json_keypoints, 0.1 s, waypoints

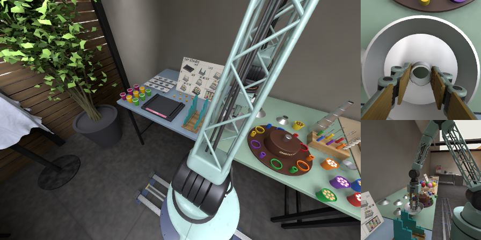R 5 -519 849, 0 0 -100, 6 100 0, 40. Base. Camera 21 142 1443, 35 -59 -73, -86 -51 0
{"arm": {"points": [4.6, -518.3, 969.0, 3.1, -548.5, 849.1, 6.4, -488.5, 848.9]}, "base": [0.0, 0.0, 0.000]}

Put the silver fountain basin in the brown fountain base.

{"arm": {"points": [-89.9, -517.5, 1041.8, -91.6, -542.9, 921.7, -89.1, -491.1, 921.9]}}
